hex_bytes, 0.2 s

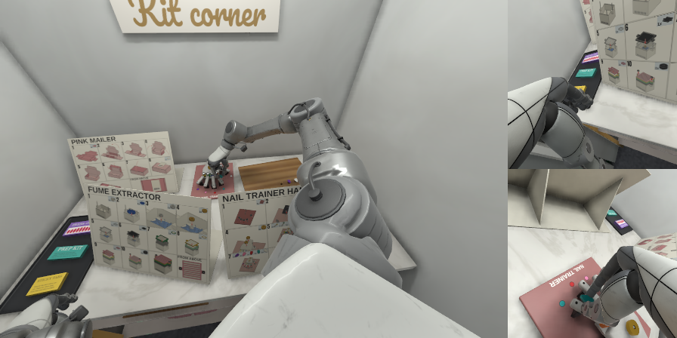R -163 572 602, 1 100 0, -86 1 -51, 1, tips 16 38 134, 17 62 135, 7 49 68, -11 47 60. L -411 526 58, 0 100 0, 80 0 -61, 104, tips 9 10 133, 25 -112 135, 6 -113 135, -11 -113 131. Base. Head -53 41. Camera 659, 0 66 75, 100 0 0

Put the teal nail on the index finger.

7F780A817800800800FFF800800800800800800800800800800800800800800800800800800000800800800800800800800800800800800800800800800800800
